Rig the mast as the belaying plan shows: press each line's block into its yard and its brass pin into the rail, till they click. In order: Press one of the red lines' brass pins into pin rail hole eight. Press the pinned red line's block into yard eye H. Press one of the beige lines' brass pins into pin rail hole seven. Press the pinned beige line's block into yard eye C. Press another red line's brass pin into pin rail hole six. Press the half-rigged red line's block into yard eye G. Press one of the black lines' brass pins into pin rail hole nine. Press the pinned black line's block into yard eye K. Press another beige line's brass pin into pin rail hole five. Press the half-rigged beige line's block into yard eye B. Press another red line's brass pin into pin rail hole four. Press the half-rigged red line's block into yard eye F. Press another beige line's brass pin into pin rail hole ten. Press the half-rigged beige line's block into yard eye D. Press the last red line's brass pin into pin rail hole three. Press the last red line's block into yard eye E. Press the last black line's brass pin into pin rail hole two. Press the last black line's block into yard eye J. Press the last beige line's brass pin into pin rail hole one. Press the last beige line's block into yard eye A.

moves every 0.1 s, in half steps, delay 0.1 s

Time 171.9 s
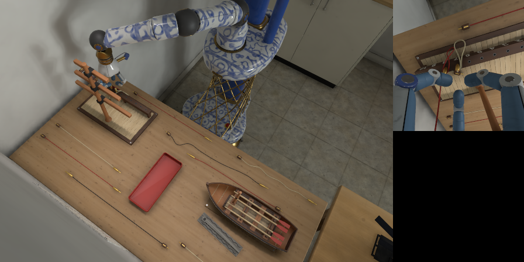C562 R421753444500600500516500401022t500481633i516509632m484510633e500672451

R498544502
R500538502
R500532502
R500526500
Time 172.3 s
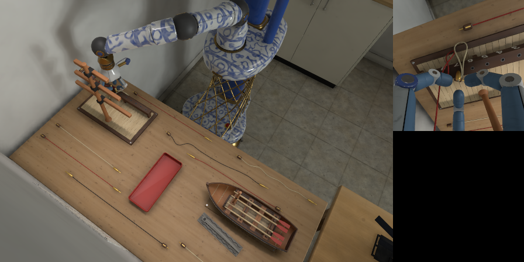C562 R421761444500600501516501401022t500481633i516509632m484510633e499676451

R500522500
R500518500
R500514500
Re500510496
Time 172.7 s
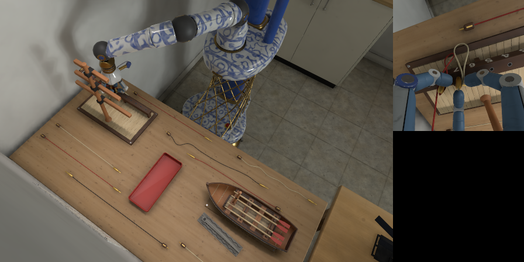C562 R420766444500600501516501401022t500481633i516509632m484510633e498678450

R500502500
hold
hold
Rt500505500i496498501m504497500
hold
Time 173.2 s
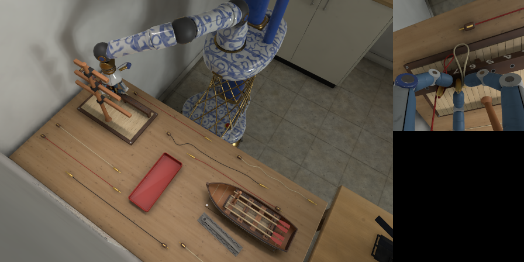C562 R420766444500600501516501401022t500481633i516509632m484510633e498679450

Rt500505500i496498500m504497500
Rt500504500i495497500m505497500
Rt500504500i495497500m505497500
Rt500504500i495497500m505497500
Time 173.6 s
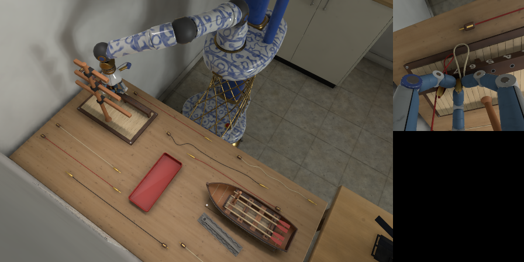C562 R420766444500600501516501401009t500488633i512507633m489506633e498679450

Rt500499500i494497499m505497500
Ri496498498m500500499
Rt500510494i487492489m512493490
Rt500518486i478487477m521488478
Rt500519486i477486475m523487477
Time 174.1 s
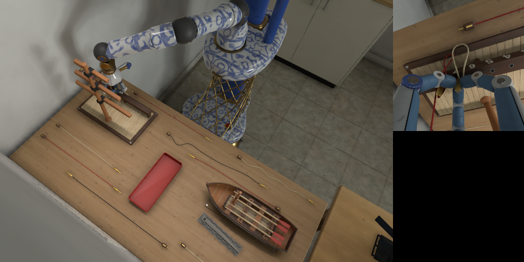C562 R421766444500600501516501401004t500489632i508506634m492504633e498679450

Rt500516488i479487479m521488480
hold
Rt500517487i478486478m522487479
Rt500517486i478486477m522487478
Rt500518486m523487477
Rt500518485i477485476m523487476
Ri477485475m523486476
Rt500519485i476485475m524486475
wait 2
R500496500
R500492500
R500488500t500520483i475484472m525485472
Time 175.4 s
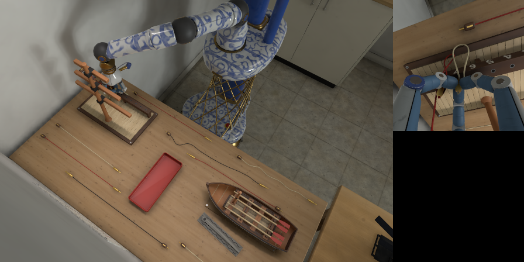C562 R420766444500600501515501401003t500490633i508506633m492505633e498679450

R500482502t500522480i473483468m527484468
R500480502
R500480500
R500484500m527484469
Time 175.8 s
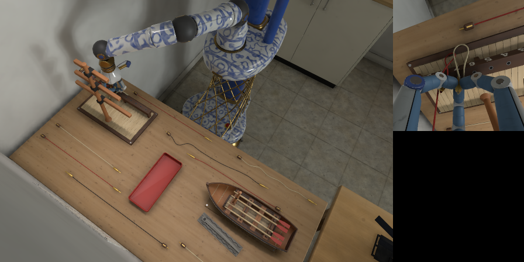C562 R420763444499600501515501401003t500490633i508506633m492505633e499677450

R500484500t500521482i474484471m526485471
R502476500t500517486i477486477m523486477
R502466500t500516487i479486479m521487479
R502462500
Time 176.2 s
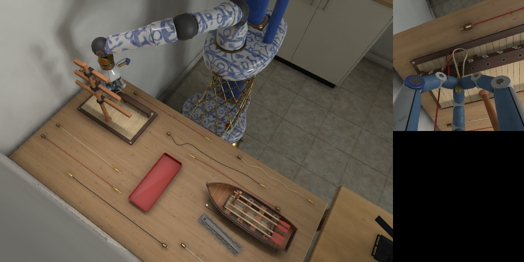C562 R420758444500600501515501401003t500490633i508506633m493505633e499674451

R500462500502500498500
R500464500
R500472500
R500484500
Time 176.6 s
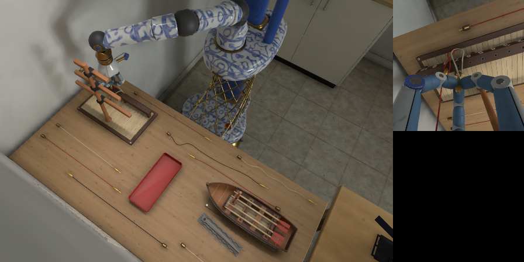C562 R421751444500600501515501401003t500490633i508506633m493505633e500671452

hold
hold
hold
hold
R502488504498494502500e510492495
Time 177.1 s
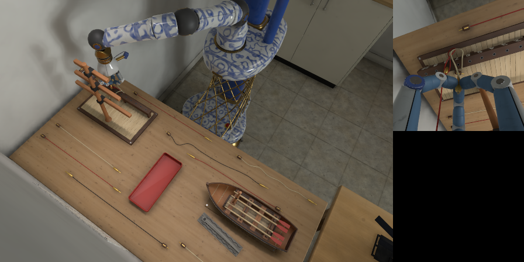C562 R421750444500600501515501401003t500490633i508506633m493505633e500671452

R504474506496486506500
R509454509497476508500
R509438513497466512500
R511420517495458516500
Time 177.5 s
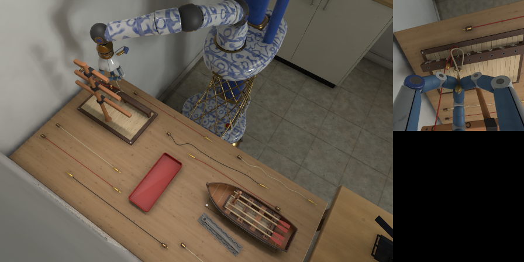C562 R421741446494600498532500405003t500490633i508506633m493505633e505663452

R513406517495450518500e549422521
R509404513497446520500e546430525
R500410502499446520500t500517486i478486477m522487477
R489420487501448522500t500519484i476485474m524485474
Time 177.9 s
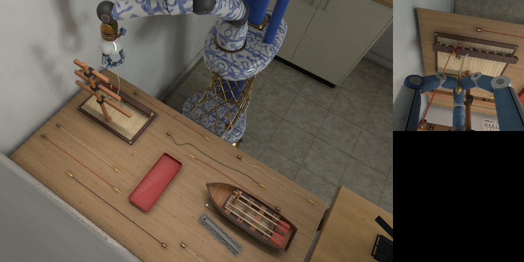C562 R423724448484598492560503420003t500490633i508506633m493505633e513650456

R478424475502446524500t500521482i474483470m526484471
R470430466504448524500t500522481i473483468m527484469
R468436464503454522500
R472440466503462520500
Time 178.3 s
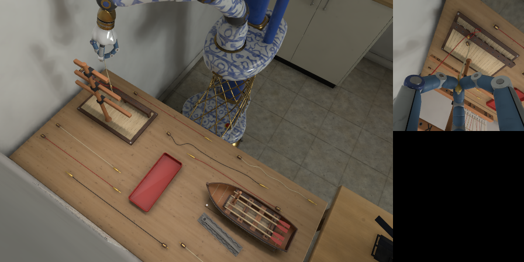C562 R417707441471594485586518452003t500490633i508506633m493505633e516643463

R478442473501472516500e496498506
R485442483501482510500e494500504
R491446489500492504500t500519484i476484474m524485474
R493446492500498502500t500516487i479486479m521487479
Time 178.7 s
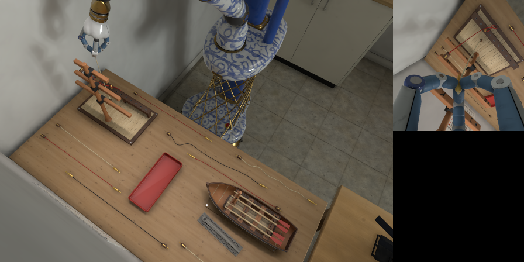C562 R413696437467592481590526465003t500490633i508506633m493505633e515643464

R496446494
R496446494
R498446496
R496446496
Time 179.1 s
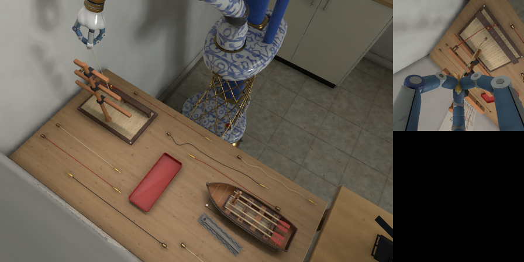C562 R412683436466592481590526466003t500490633i508506633m493505633e511643466

R496448496
R500452498
R504458504
R509466515
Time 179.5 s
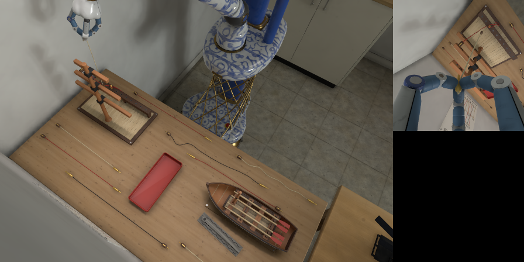C562 R412673435466592481590526465003t500490633i508506633m493505633e507645469

R514476523
R518486529
R520494529
R518500523e528480498
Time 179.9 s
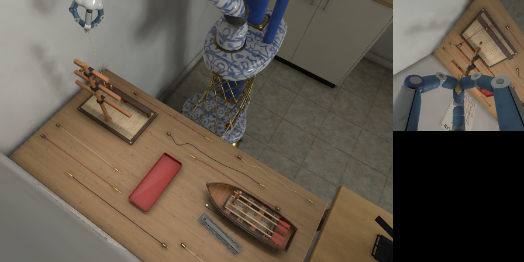C562 R416670441466592481590526465003t500490633i508506633m493505633e512640471

R511500515
hold
hold
hold
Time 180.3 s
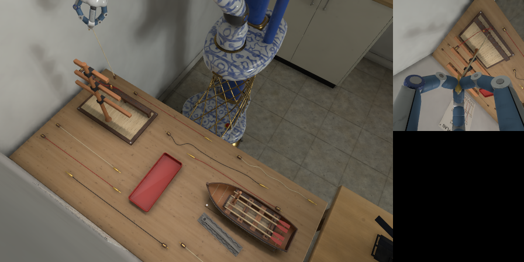C562 R417670443466592481590526465003t500490633i508506633m493505633e514638471

hold
hold
hold
hold
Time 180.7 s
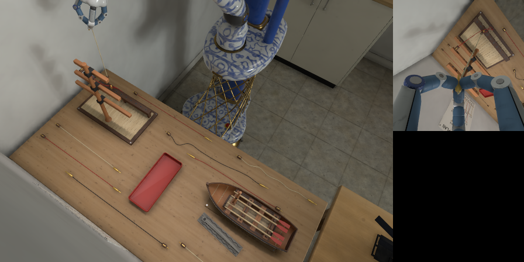C562 R417670443466592481590526465003t500490633i508506633m493505633e514638471

R504500506
R509500511
R515498521
R520498529
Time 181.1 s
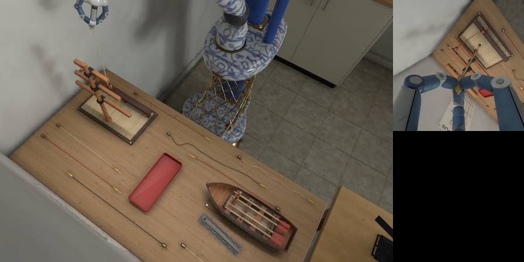C562 R419670445466592481590526465003t500490633i508506633m493505633e517636471

R524500536
R527498544
R529498546
R531498544
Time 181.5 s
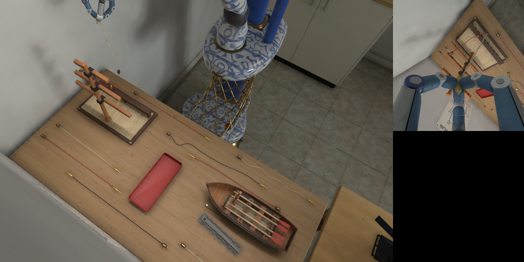C562 R424670454466592481590526465003t500490633i508506633m493505633e524630476

R534500536t500517486i478486477m522487477e541476519
R540500525t500518485i476485475m523486476e543478519
R547498507e548478523
R555498490t500519484i475485474m524485474e552478527
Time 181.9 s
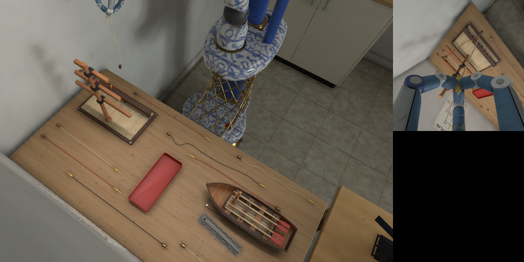C562 R432670459466592481590526465003t500490633i508506633m493505633e534625481

R562500472e554478528
R567500459t500520483i475484472m525485472e552480533
R567500455t500521482i474483470m526484471
R569500455
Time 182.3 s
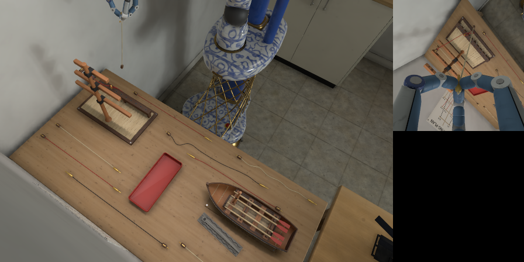C562 R446670452466592481590526465003t500490633i508506633m493505633e545620489

R569498455t500522480i473483468m527484468
R569498455t500521482i474484471m526485471
R569498455t500519484i476485474m524486474
R569500455t500516487i479486479m521487479
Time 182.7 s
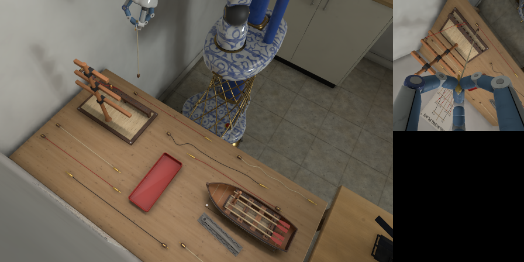C562 R460670442466592481590527465003t500490633i508506633m493505633e548618501

R569500455
R571500455
R569500455
R567500455
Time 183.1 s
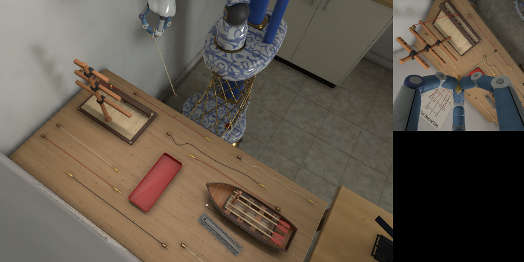C562 R475670433465592481590527465003t500490633i508506633m493505633e547618508

R569500453
R569500455
R562500462
R552500466
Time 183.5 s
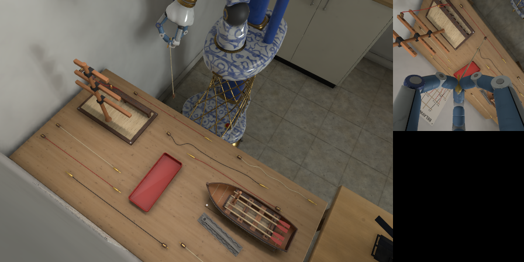C562 R489670423465592481590527465003t500490633i508506633m493505633e548618508

R536500476
R523500482
R512500493
hold
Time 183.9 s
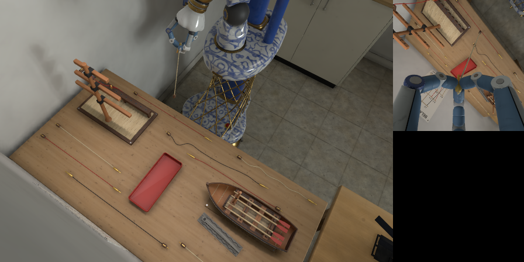C562 R495670420466592481590526465003t500490633i508506633m493505633e549618506

hold
hold
hold
hold
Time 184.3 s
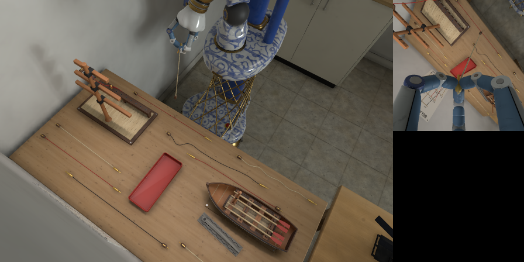C562 R495670420466592481590526466003t500490633i508506633m493505633e549618506

hold
hold
hold
hold
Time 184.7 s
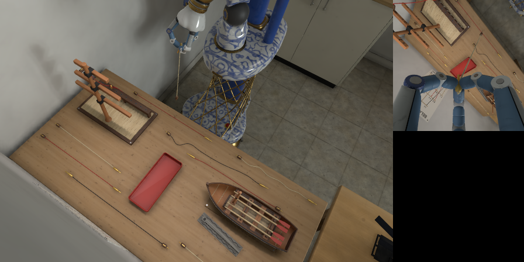C562 R495670420466592481590526466003t500490633i508506633m493505633e549618506

hold
hold
hold
hold
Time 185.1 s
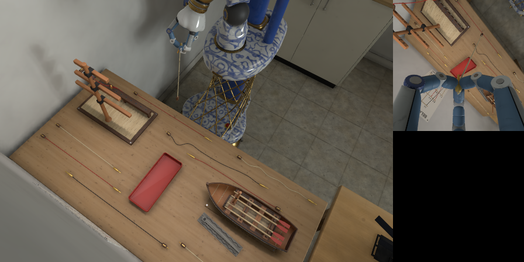C562 R495670420466592481590526466003t500490633i508506633m493505633e549618506

hold
R498510498500500498500
R496524496498500496500
R495542492494500494500
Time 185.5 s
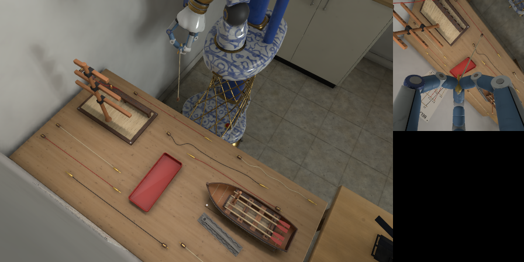C562 R495672419467592480591525465003t500490633i508506633m493505633e549618506

R501556486491500493500
R512558473489498489500t500517486i477486477m522487477
R527550458487498487500t500519484i475485474m524485474
R546534443487500487500t500521482i473484470m526484471
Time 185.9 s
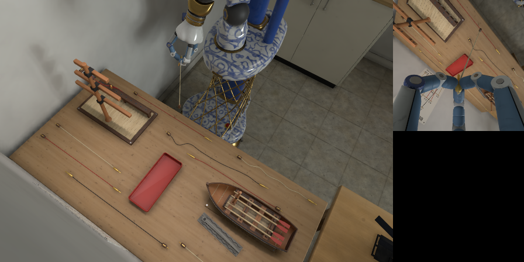C562 R497684414474593473592515465003t500490633i508506633m493505633e550618503

R564518432487500487500t500522481i473483468m527484469
R575508421487498485500
R575504421487498485500
R575502419485498485500
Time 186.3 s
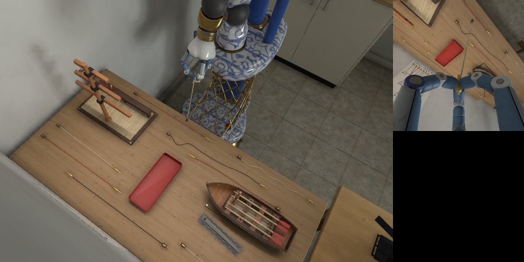C562 R512687398484592465593503464003t500490633i508506633m493505633e554619494

R577502419485498483500e527510452
R577502419487498483500
R579502417487498485500
R575502419487500485500
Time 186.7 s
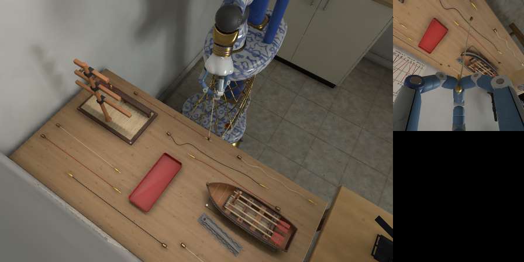C562 R528688380494590457593489465003t500490633i508506633m493505633e559621484

R577502419487500483500
R579504417487498483500
R577504419487498483500
R567502429487498485500
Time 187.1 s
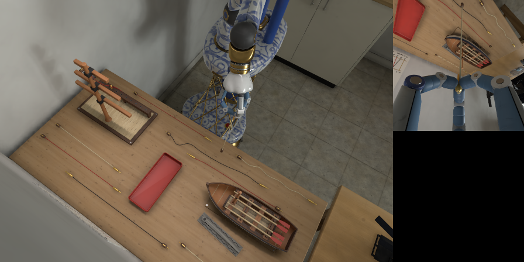C562 R545689363504586450591476467003t500490633i509505633m493505633e563626473

R558500440489498487500
R541500455493498490500
R526500470495500492500
R513500487496500496500t500521482i473484471m525484471
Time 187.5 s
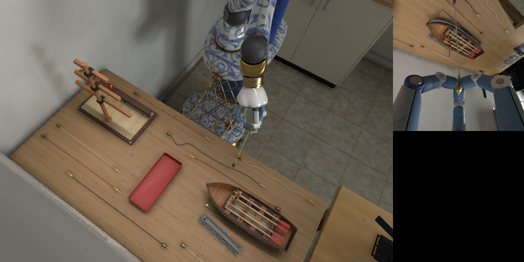C562 R554689353511583446589468469003t500490633i509505633m493505633e565629466

R504498496t500518486i477486477m522486477
Rt500516487i478487479m521487479
hold
hold
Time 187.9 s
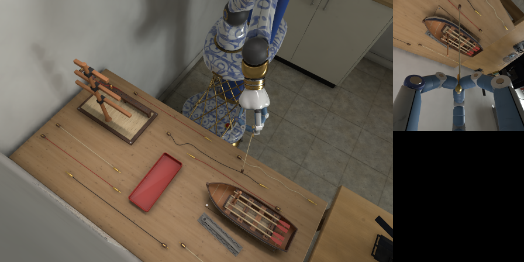C562 R555689352511582445589467469003t500490633i508505634m493505633e565629466

hold
hold
R500504500e508502497
R500512500
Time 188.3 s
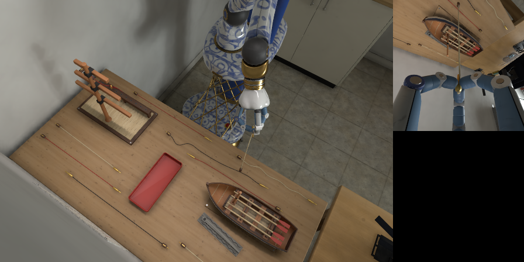C562 R555689352511582444589467469003t500490633i508505634m493505633e566629466

R502528502
R500544502
R498560500
R498572500
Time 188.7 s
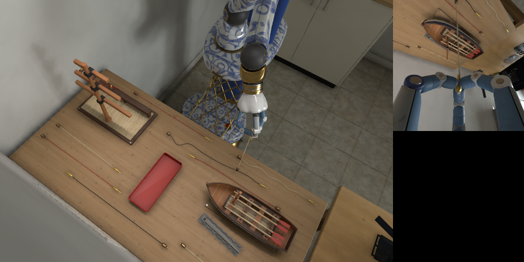C562 R555698352511582445589467469003t500490633i508505634m493505633e566630465

R498574504t500518486i477486477m522486478
R495564512t500519485i476486475m523486476
R486548527
R479528542
